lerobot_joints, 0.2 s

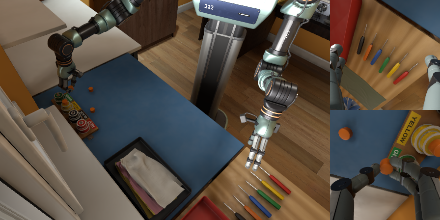R joints 14 46 72 37 -89 -12, 457 -588 82, 0 -13 -99, 100 -1 0, 12, tips 0 -15 145, 12 15 146, -12 14 146. L joints 10 0 113 0 -99 0, 534 235 165, 40 0 -92, -92 0 -40, 126, tips 0 75 145, 12 -74 147, -12 -74 147. Torso joints 734. Base. Camera 1006 56 837, -61 -19 -77, -36 93 5
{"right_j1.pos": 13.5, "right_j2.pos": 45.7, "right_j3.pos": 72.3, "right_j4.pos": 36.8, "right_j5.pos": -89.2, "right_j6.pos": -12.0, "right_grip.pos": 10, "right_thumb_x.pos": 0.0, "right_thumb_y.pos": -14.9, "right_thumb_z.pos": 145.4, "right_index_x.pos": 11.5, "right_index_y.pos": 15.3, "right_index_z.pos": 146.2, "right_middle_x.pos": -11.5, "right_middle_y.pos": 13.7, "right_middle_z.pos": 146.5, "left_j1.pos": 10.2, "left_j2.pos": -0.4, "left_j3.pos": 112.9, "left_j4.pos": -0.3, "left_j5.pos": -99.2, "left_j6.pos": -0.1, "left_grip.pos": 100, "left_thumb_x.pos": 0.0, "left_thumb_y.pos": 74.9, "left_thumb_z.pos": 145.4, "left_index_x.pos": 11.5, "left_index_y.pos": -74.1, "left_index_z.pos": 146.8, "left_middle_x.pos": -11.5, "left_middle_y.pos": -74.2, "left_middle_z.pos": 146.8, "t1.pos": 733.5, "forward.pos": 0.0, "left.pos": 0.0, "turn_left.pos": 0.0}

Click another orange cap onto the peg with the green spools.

{"right_j1.pos": 20.3, "right_j2.pos": 43.8, "right_j3.pos": 66.2, "right_j4.pos": 33.2, "right_j5.pos": -90.8, "right_j6.pos": -12.8, "right_grip.pos": 0, "right_thumb_x.pos": 0.0, "right_thumb_y.pos": -5.6, "right_thumb_z.pos": 142.0, "right_index_x.pos": 11.5, "right_index_y.pos": 9.2, "right_index_z.pos": 144.1, "right_middle_x.pos": -11.5, "right_middle_y.pos": 7.4, "right_middle_z.pos": 144.3, "left_j1.pos": 10.3, "left_j2.pos": -0.3, "left_j3.pos": 112.8, "left_j4.pos": -0.2, "left_j5.pos": -99.2, "left_j6.pos": -0.1, "left_grip.pos": 100, "left_thumb_x.pos": 0.0, "left_thumb_y.pos": 75.2, "left_thumb_z.pos": 145.5, "left_index_x.pos": 11.5, "left_index_y.pos": -73.4, "left_index_z.pos": 146.0, "left_middle_x.pos": -11.5, "left_middle_y.pos": -73.7, "left_middle_z.pos": 146.7, "t1.pos": 733.5, "forward.pos": 0.0, "left.pos": 0.1, "turn_left.pos": 0.0}
